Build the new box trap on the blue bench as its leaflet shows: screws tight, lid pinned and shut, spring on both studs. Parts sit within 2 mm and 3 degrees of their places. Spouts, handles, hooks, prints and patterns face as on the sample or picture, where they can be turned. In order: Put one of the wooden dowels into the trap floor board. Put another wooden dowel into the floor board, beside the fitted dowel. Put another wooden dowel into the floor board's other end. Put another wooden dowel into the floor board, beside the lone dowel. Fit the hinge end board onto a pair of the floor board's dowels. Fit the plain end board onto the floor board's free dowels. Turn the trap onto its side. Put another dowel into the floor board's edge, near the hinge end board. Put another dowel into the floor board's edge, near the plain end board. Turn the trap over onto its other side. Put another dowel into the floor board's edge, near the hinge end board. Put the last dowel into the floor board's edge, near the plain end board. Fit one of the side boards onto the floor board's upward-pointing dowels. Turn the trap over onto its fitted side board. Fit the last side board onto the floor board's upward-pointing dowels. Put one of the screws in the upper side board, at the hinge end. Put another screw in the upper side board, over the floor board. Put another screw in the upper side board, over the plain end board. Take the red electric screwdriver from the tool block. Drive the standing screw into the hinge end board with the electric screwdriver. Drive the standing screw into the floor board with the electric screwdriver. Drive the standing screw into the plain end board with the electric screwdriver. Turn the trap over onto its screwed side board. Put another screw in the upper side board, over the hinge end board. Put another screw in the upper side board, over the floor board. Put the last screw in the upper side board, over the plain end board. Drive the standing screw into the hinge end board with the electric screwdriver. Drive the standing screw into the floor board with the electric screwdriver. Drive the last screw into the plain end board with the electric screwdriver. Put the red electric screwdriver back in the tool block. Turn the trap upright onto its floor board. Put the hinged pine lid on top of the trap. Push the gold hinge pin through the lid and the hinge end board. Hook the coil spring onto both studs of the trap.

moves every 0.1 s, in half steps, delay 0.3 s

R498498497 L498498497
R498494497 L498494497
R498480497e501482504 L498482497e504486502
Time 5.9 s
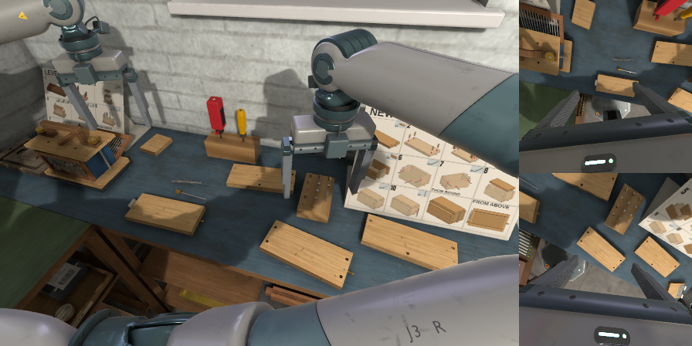C545 R524605341500600500600500503128e561537264 L407592393500600500600500503128e332538354

R499462498e501464504 L499464498e504468502
R499444498e498448504 L498444497e504450502
R498432497e497440502 L498432497e507444500
R498436497e497442502 L498436497e506446501
R498440497e498444504 L498440497e506448501
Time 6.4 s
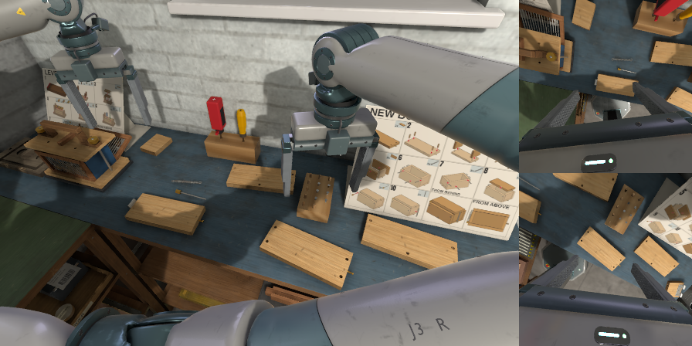C545 R524602341500600500600500503128e561535264 L407590393500600500600500503128e332536354

R499446498e499446506 L497446500e504450502
R499446498e501446504 L497446500e504450502
R498446497e501448504 L499448498e502450503
R498454497e504452505 L498456497e501452504
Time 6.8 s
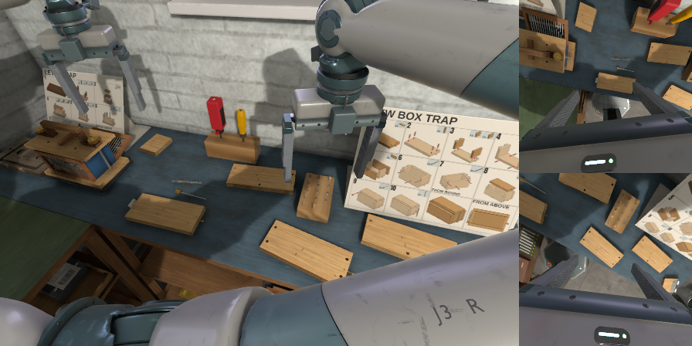C545 R524592341500600500600500503128e561525264 L407579393500600500600500503128e332526353

R498468497e505464506 L498470497e501466504
hold
hold
hold
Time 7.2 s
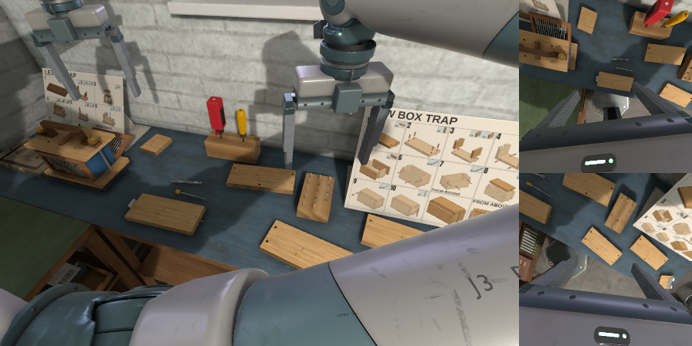C545 R524583341500600500600500503128e561516264 L407571393500600500600500503128e332517354

hold
hold
hold
R498498497 B500498498
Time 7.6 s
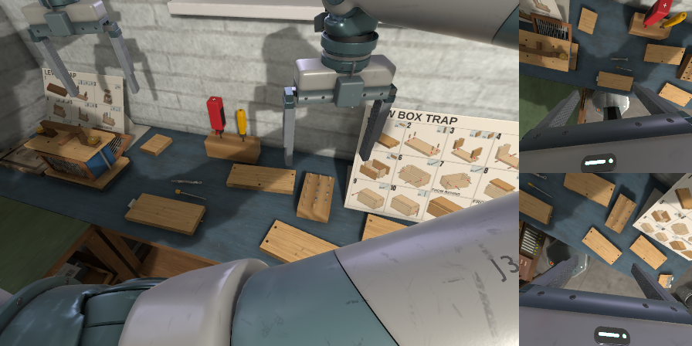C545 R524582341500600500600500503128e561514265 L407569393500600500600500503128e332515354

B499491488
B498479472
B496466455
B495455442
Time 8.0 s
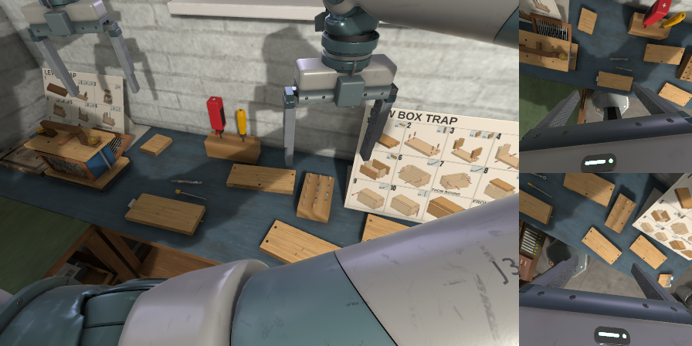C545 R525581341500600500600500502128e562514264 L407569393500600500600500502128e332515354

B494449434
B494448432
B494452436
B495460445
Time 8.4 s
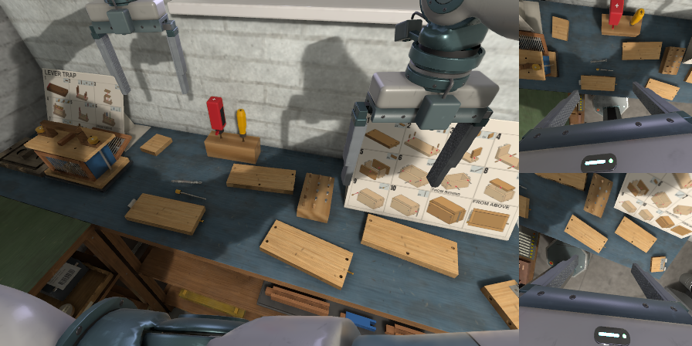C545 R552582322500600500599500488128e576514244 L443569390500600500599500488128e359515361

B496470459
B498483476
hold
hold
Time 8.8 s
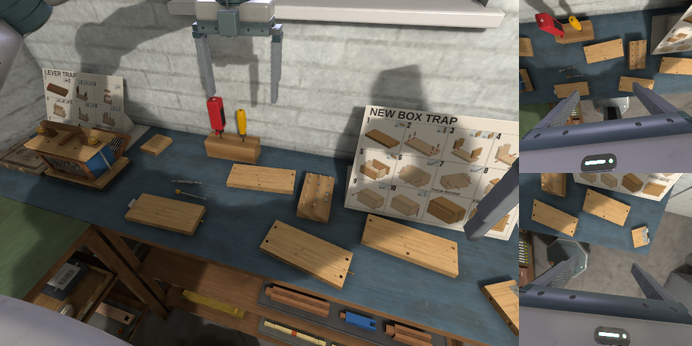C545 R584582292499600500596501471128e593514211 L489569378499600500596501471128e401515365

hold
hold
hold
hold
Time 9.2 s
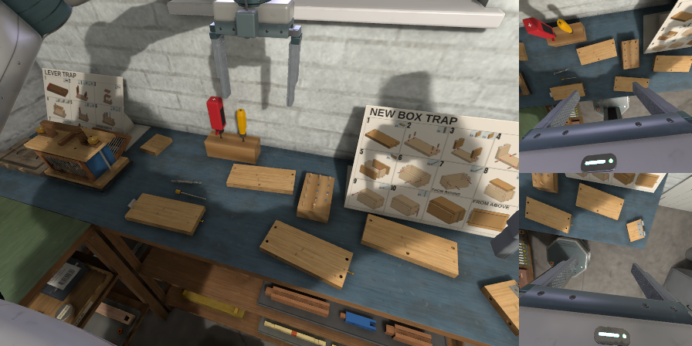C545 R586581288500600500595500468128e596513203 L493569377500600500595500468128e410515366

hold
hold
hold
hold
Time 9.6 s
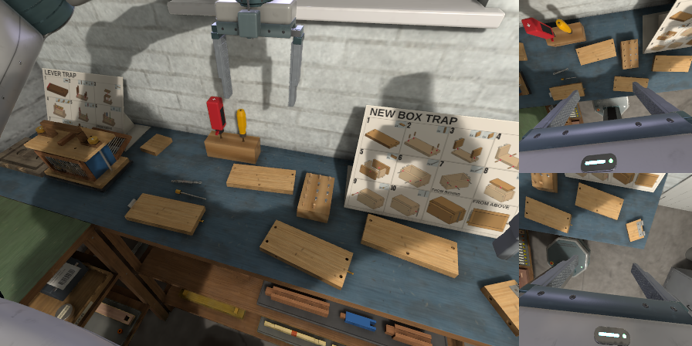C545 R588582287499600500595501468128e596514203 L495569376500600500595500468128e411515365

hold
hold
E507500
L496498499 E530501
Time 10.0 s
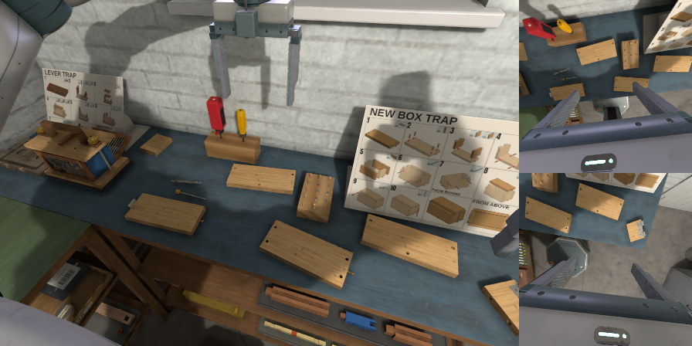C545 R587581288500600500595500468128e596514203 L494569377500600500595500468128e411515365

E562501
E594502
E613502
E612502
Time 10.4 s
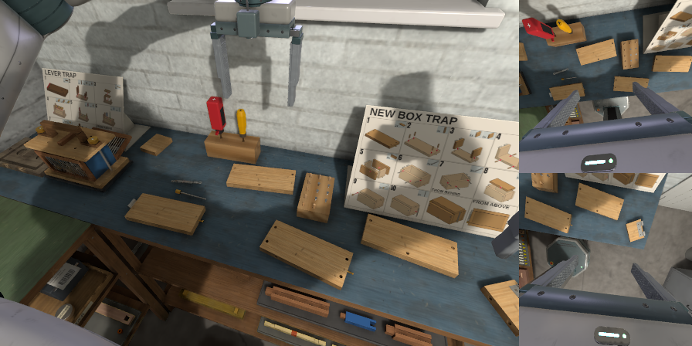C545 R587582288500600500595500468128e596514203 L494569377500600500595500468128e411515365

E591501
E557501
hold
hold
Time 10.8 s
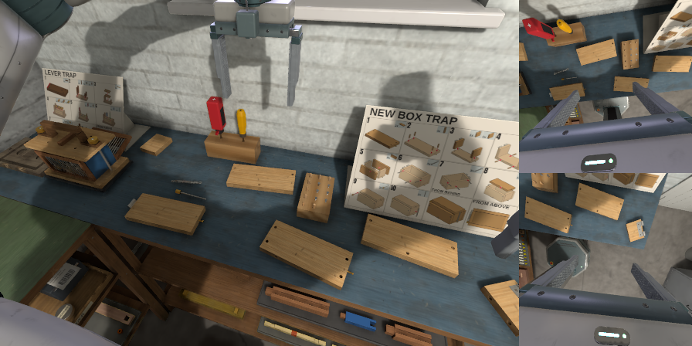C545 R587582288500600500595500468128e596514203 L494569377500600500595500468128e411515365

hold
hold
hold
hold
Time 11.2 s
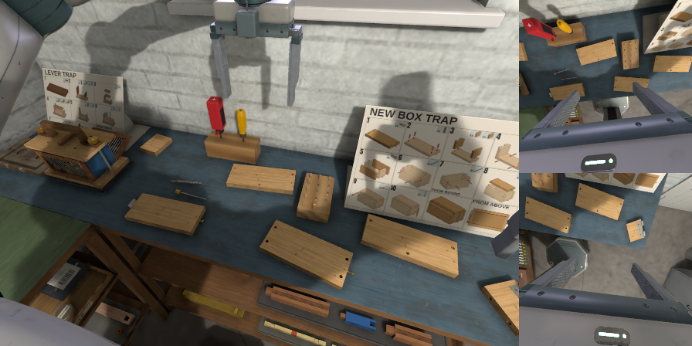C545 R587582288500600500595500468128e596514203 L494569377500600500595500468128e411515365

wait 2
R497500497
R499500496
R502504493503502501500
R504504492503502503500
R503508491504504505500
R504510488e504516488
R504512488504504505500e504520486
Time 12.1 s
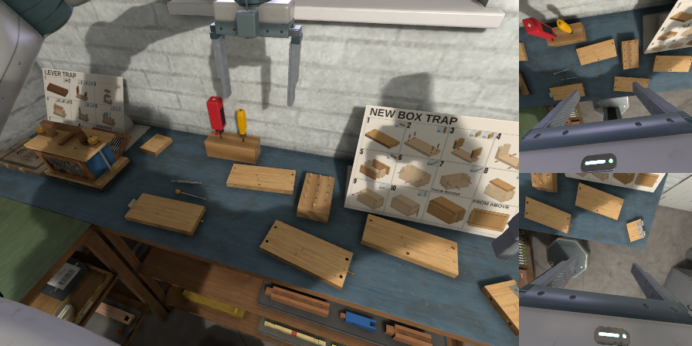C545 R587582287499600500595501468128e596515202 L494569377500600500595500468128e411515365

R504514488504504505500e505522484
R504518488504504507500
R504520488504502507500
R503524491505502509500
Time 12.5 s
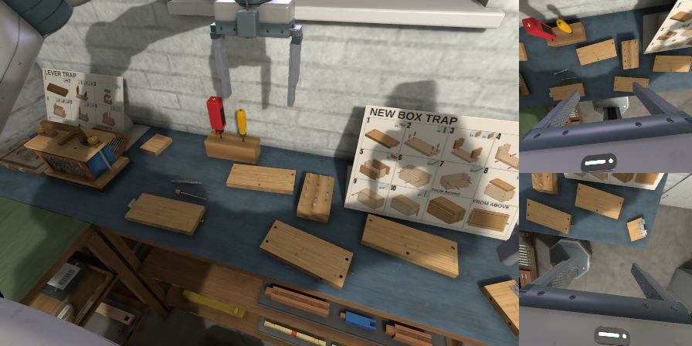C545 R589584286496600503594504466128e597519199 L494569377500600500595500468128e411515365

R501526491505502509500
R500530494506502511500e516552484
R498532494508502510500e516558486
R496534499508500510500e518562492
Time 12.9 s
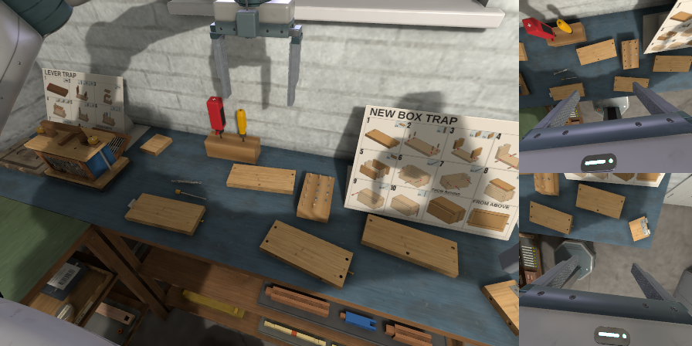C545 R590588284491599505593510465128e598524196 L494569377500600500595500468128e411515365

R494536502506500511500e519564494
R489538506506498513500e519564500
R486538509506496513500e520568504
R482540515506494513500e522570510
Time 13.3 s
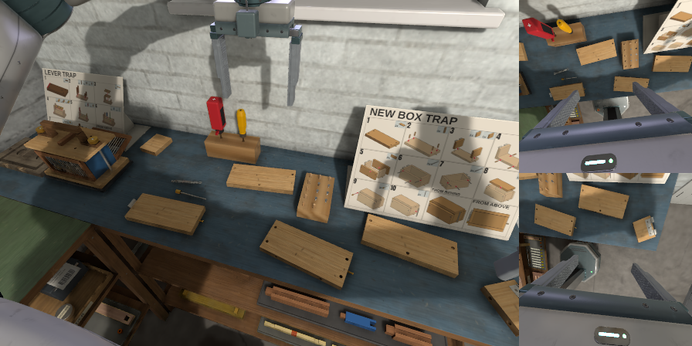C545 R590593284486599509592516464128e600533192 L494569377500600500595500468128e411515365

R479540520506494511500e523568518
R475538525506492511500e523566526
R472538528506490511500e523564530
R468536532506488511500e523562537
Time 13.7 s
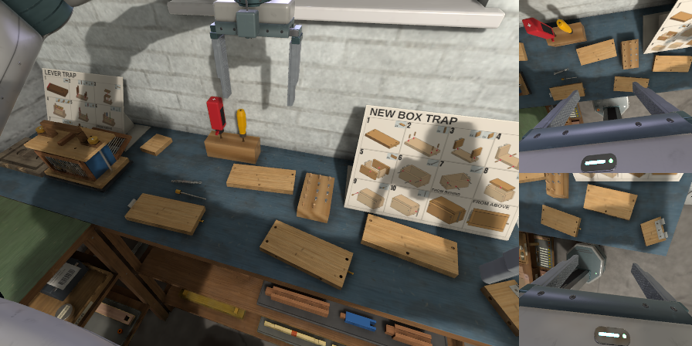C545 R588601286477597513591526467128e603544192 L494569377500600500595500468128e411515365

R465534535505486509500e523562539
R462530538506486506500e521554546
R461526540506484504500e522546554
R459524543504484505500e519540557
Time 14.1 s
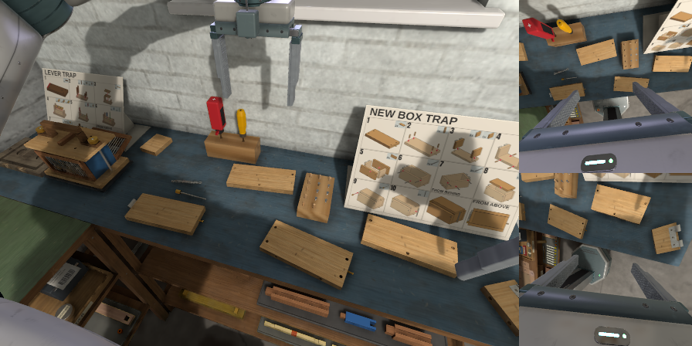C545 R584608291470594514591533474128e607554196 L494569377500600500595500468128e411515365

R458520544503482503500e519534563
R458518544503482501500e518530566
R458514544504480499500e516520566 Le504500501
R459512543504480499500e514512567
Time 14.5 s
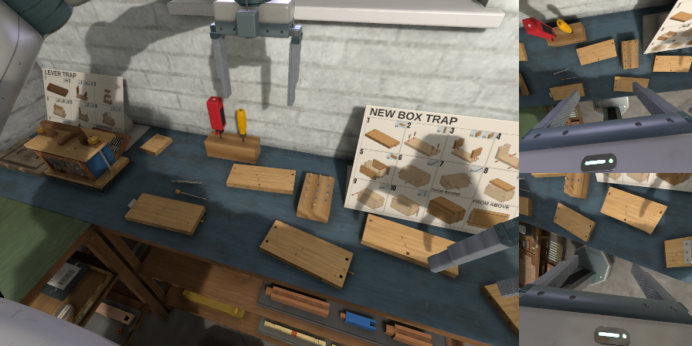C545 R578612298466593514592536483128e610562204 L494569377500600500595500468128e411515365

R459508543503478497500e513502570 Le504500499
R459504543503478495500e512494574 Le503500497
R465502539501480491500e507490571
R470498535501480489500e506482570 Le506502498
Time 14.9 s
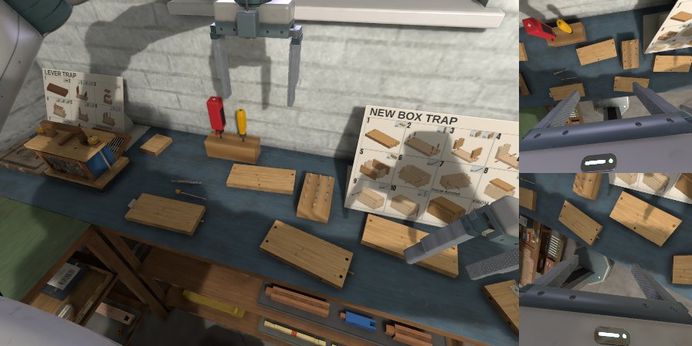C545 R571615305464593511593537494128e613566214 L494569377500600500595500468128e411515366

R473496532501482489500e503476566
R476496529500482487500e502470563
R481494525500484487500e499466559
R484492522499484485500e499464553
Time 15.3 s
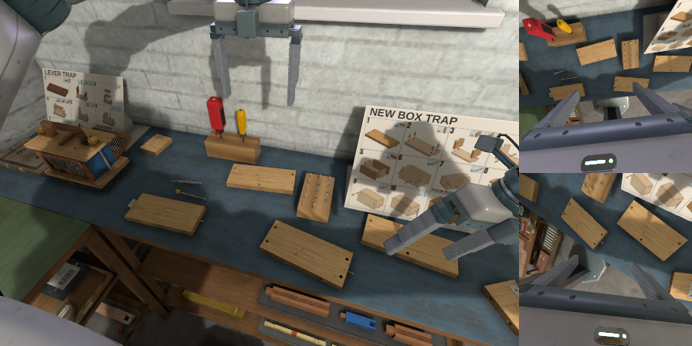C545 R566616312468594508595532506128e614565226 L494569377500600500595500468128e410514365

R488490521499486485500e497458547
R492488520499486485500e494454546
R495488516499488485500e493454542
R499486515499490484500e494458538
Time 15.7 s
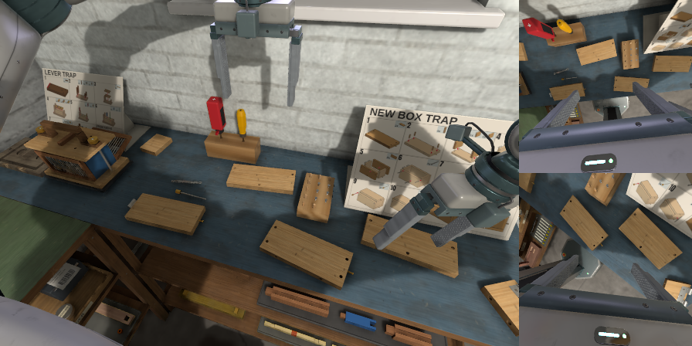C545 R563615317474596504596525515128e615559235 L494569377500600500595500468128e411514365

R502486512499490484500e491458537
R503486509499492485500e489456531
R505486509499492485500e490458527
R506486506499494485500e489460525
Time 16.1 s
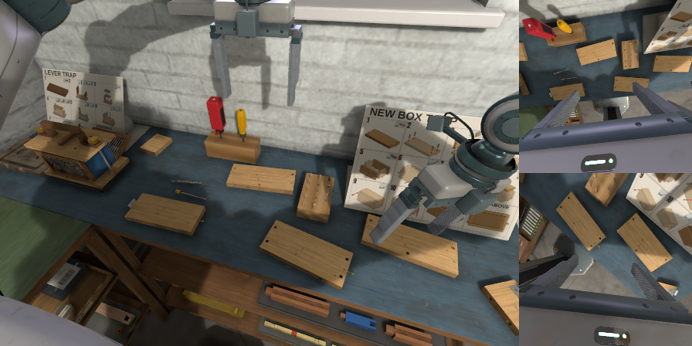C545 R563614320482598502596517521128e614552242 L494569377500600500595500468128e411514365

R508486504497494486500e490460520
R509486503498496488500e490464516
R508486504499496490500e490464514
R507488502499498492500e491470511
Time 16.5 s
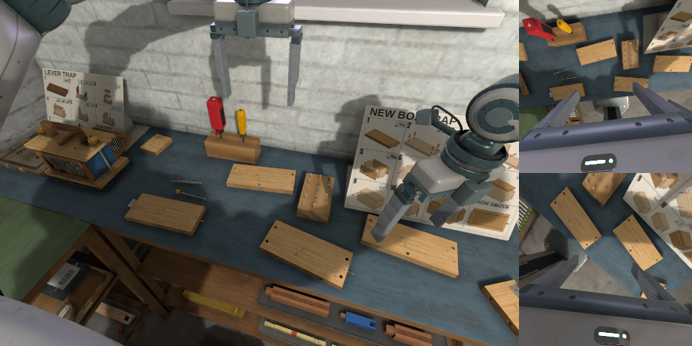C545 R564612321491600501596509525128e612545246 L494569377500600500595500468128e411514365

R506488500499498492500e491474511
R504490501499498492500e495484510
R504492499e494486508
R502494499
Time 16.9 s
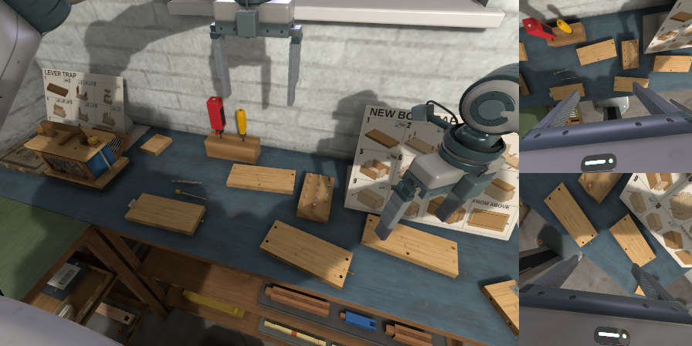C545 R566610322496600500596503527128e610539248 L494569377500600500595500468128e411514365

hold
hold
hold
hold
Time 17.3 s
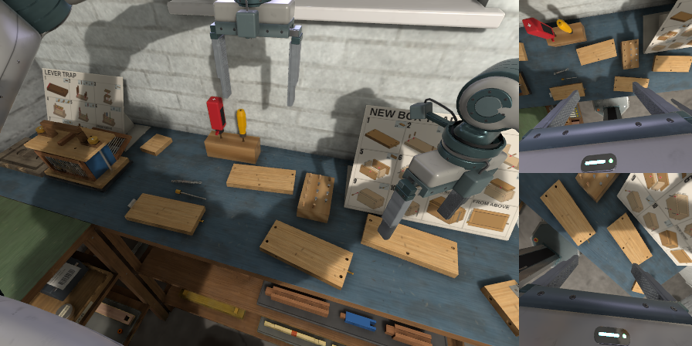C545 R567609322499600500596501528128e610536249 L494569377500600500595500468128e411514365

hold
R495496497
R492496496
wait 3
R492504507499498498460 L482498504
R481512519501498497460 L465498509
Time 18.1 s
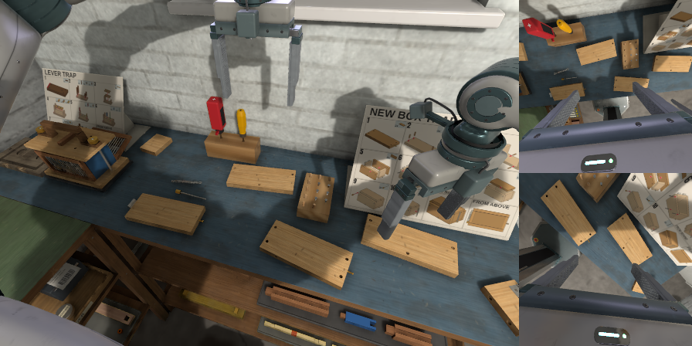C545 R566609322499600500596501528128e609536249 L494569377500600500595500468128e411514365

R465528541501496497460 L435498520
R446544560500494500460 L412498527
R432560581500490500460e468492618 L414498526
R421570593500490500465e458498634 L431500521
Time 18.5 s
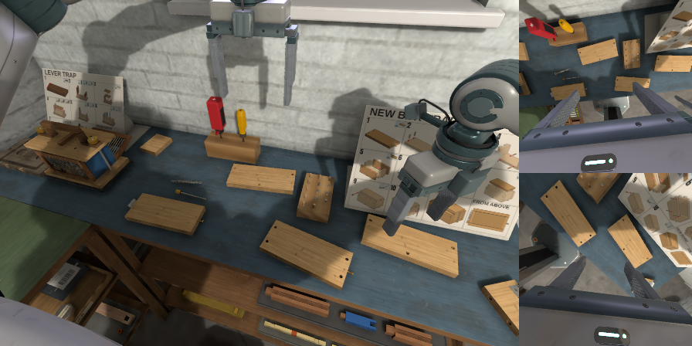C545 R565610324500600500596500529083e609535251 L491569378500600500595500468128e409514365

R417576599502488499500e447506644 L461500511
R416578602502488499500e440518644
R414578602502488499500e433528642 L495498497
R414578602503488501500e429536635
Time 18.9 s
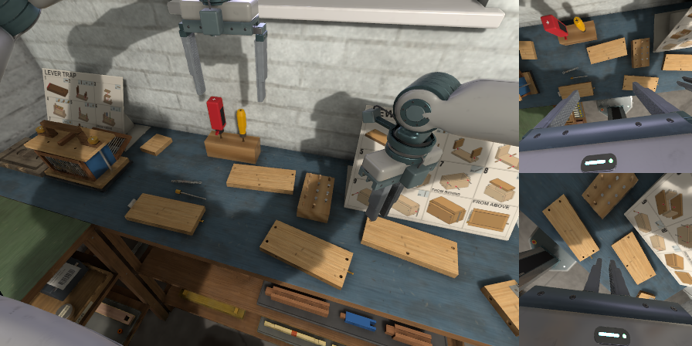C545 R554620337500600499594500534019e604534268 L479569382500600500595500468128e396515367

R418572595503490501500
R427564583503490501500
R445546563
R464532544
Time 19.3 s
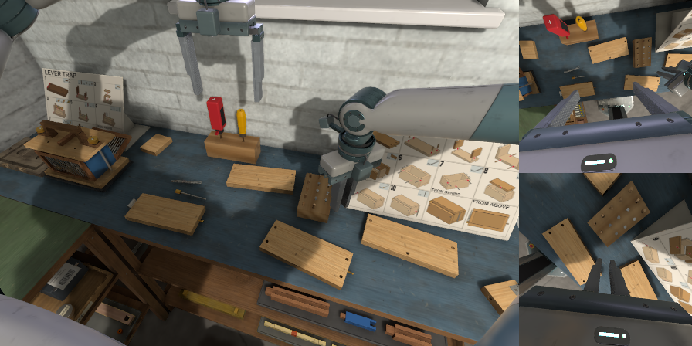C545 R540634355501600499592500540019e594537292 L478569382500600500595500468128e395516367

R482516523502498499500
hold
hold
hold
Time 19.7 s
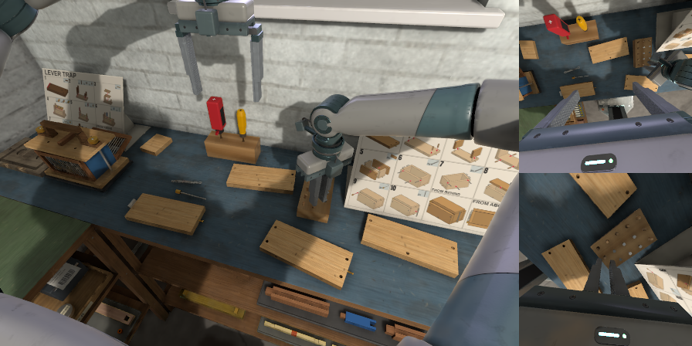C545 R531642365500600499590500543019e585543306 L477569383500600500595500468128e395516367

hold
hold
L497498497
R501498497 L497496497
hold
L497496497
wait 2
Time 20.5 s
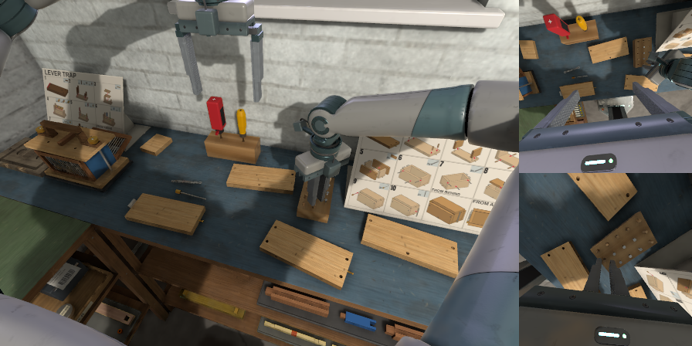C545 R531643366501600500590500544019e584544307 L477569382500600500595500468128e395516367

R497506499
R495514497
R495524497503500501500
R495528497
R497526499
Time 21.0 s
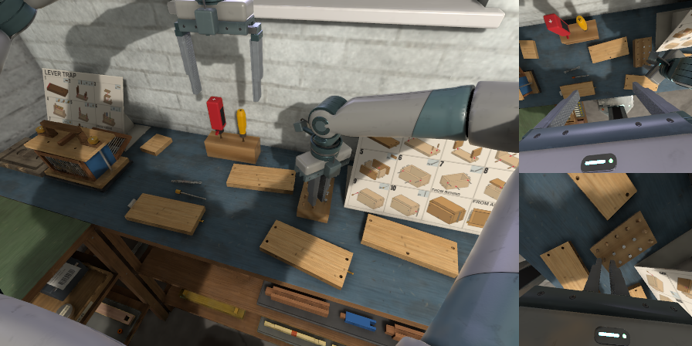C545 R531643366501600500590500544019e584544307 L477569382500600500595500468128e395515367

R497522499500500500500e493512511
R497514499
hold
hold
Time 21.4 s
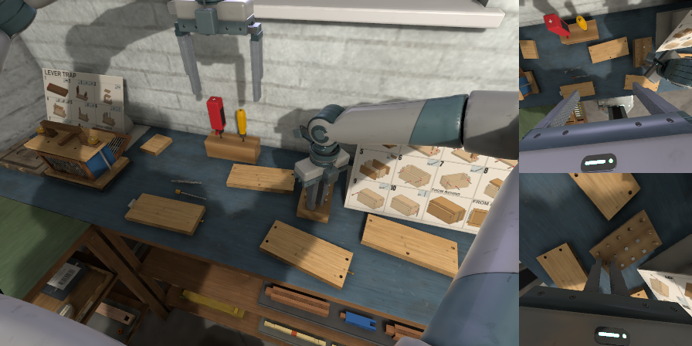C545 R531647366500600501590500544019e584546308 L477569382500600500595500468128e395515367

hold
R499498498500500500482
hold
hold
hold
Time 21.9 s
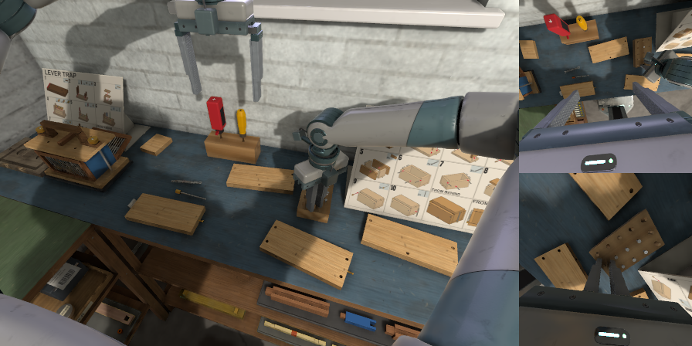C545 R530649366500600500590500544019e583547308 L477569382500600500595500468128e395515367

hold
hold
R497484499
R497470499
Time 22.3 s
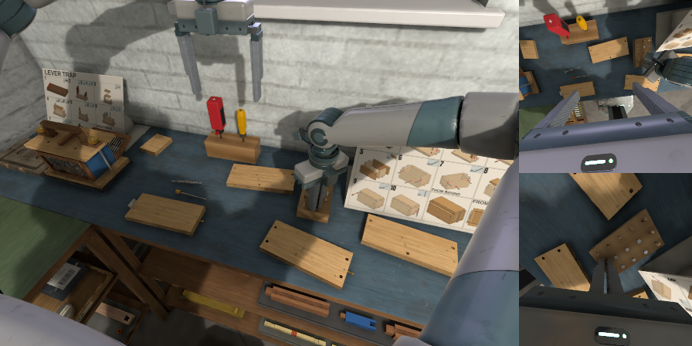C545 R531649366500600500590500544006e583547308 L477569382500600500595500468128e395515367

R497450497
R494440494
R485450488
R470470480
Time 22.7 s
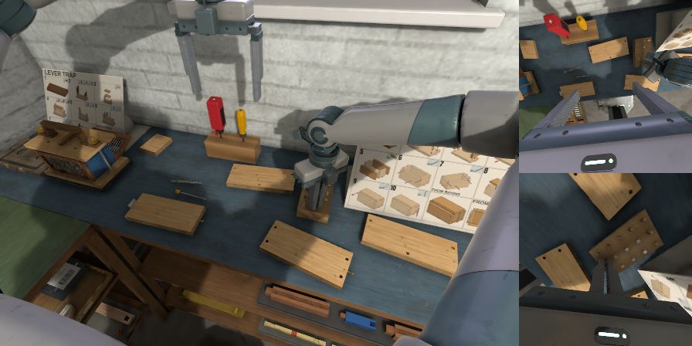C545 R530648366500600500590500544006e583546308 L477569382500600500595500468128e395515367

R441496463e478488518
R415514448e471490527
R391524433
R378530425
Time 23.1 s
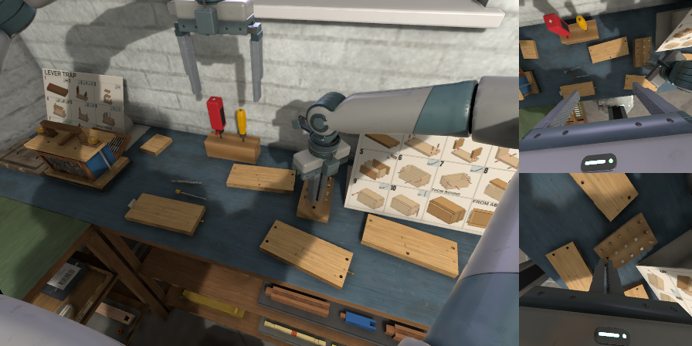C545 R528640364500600500590500544006e583542307 L477569382500600500595500468128e395515367

R380530424
R390526429
R417520445
R443514462
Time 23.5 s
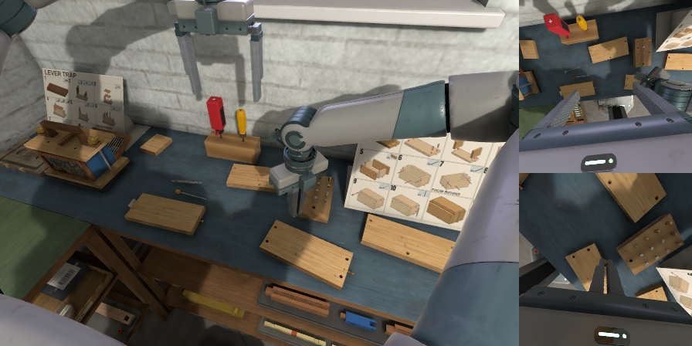C545 R513643355501600501590499544006e577540312 L477569382500600500595500468128e395515367

R470508478e480502515
Re490500508
hold
hold
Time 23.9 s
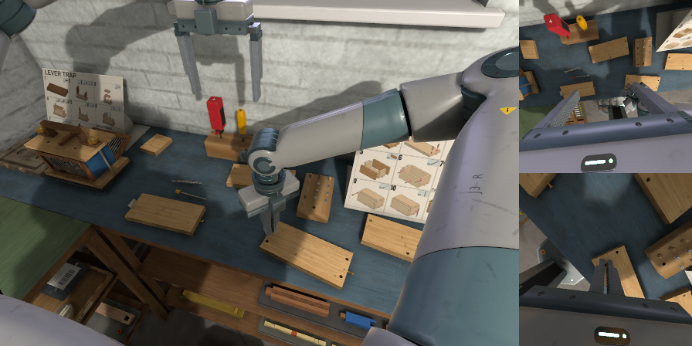C545 R497647345501600500590499544006e569542320 L477569382500600500595500468128e395515367

R499498498
hold
R499502498
R501510496
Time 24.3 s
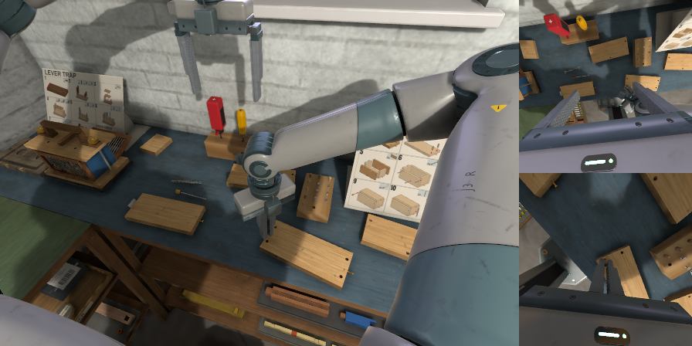C545 R496648344500600500590500544006e567542320 L477569382500600500595500468128e395515367

R500516494
R500518494
R499516496
R499514498
R499510498
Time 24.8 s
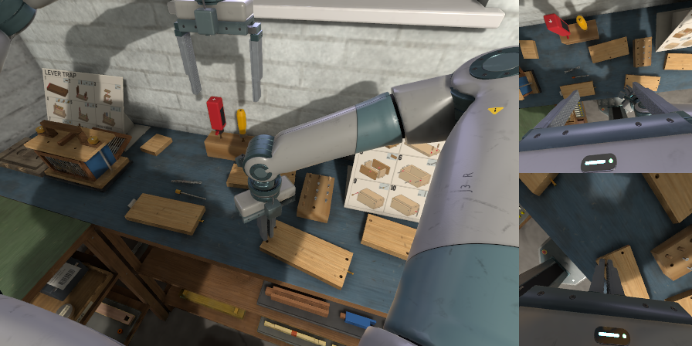C545 R496649344500600500590500544006e567543321 L477569382500600500595500468128e395515367

hold
R499502498
hold
hold
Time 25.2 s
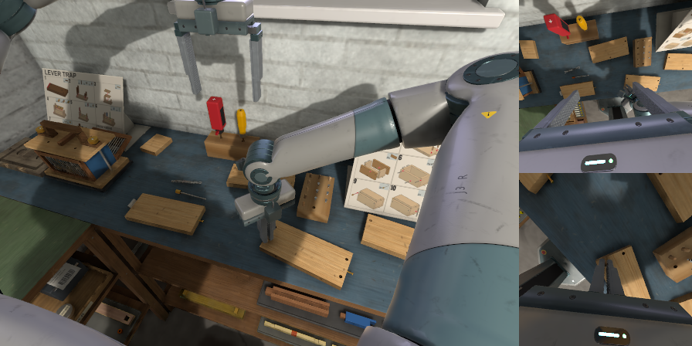C545 R496652344500600500590500544006e567545321 L477569382500600500595500468128e395515367

R499506498
R499512498
R499516498
R499518498501500502500
R499516498
hold
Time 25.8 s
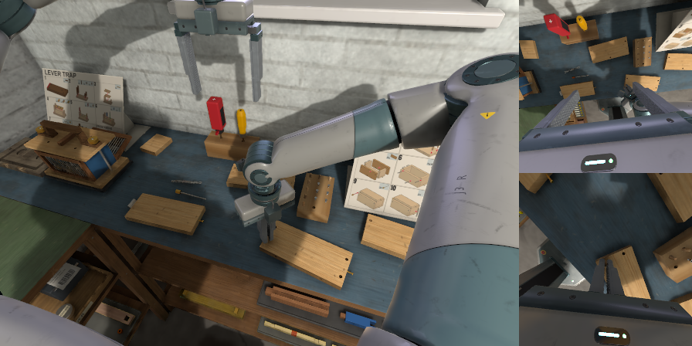C545 R496652344500600500590500544006e567545322 L477569382500600500595500468128e395515367

hold
R499514498
R499518498
R499520498
